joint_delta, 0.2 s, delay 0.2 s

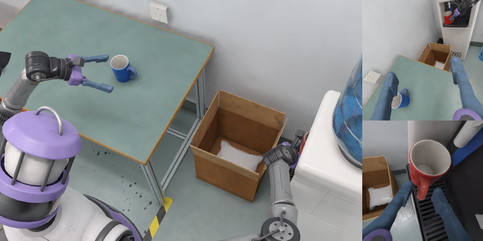R joints 74 52 -100 71 -139 43 -104, 668 -487 35, 61 -30 -73, -44 -90 -1, 38. L joints 50 40 -22 122 -111 81 -1, 509 157 355, 58 -61 -53, -78 -61 -15, 100. Torso joints 166. Camera 1 -455 1296, 41 29 -86, 46 -89 -8

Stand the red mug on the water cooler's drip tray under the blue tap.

R502507501515495508505500
